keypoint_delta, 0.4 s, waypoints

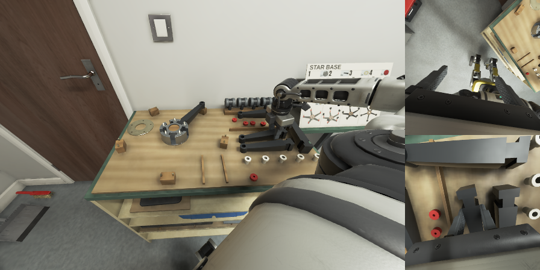R 317 405 447, 16 99 3, 16 1 -99, 33. L -342 -36 -27, 0 100 0, 79 0 62, 110. Base. Head -38 43. Camera 449, 0 68 73, 100 0 0

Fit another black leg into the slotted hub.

R498485501506500467496500531 L500500500 B500500500 E503498
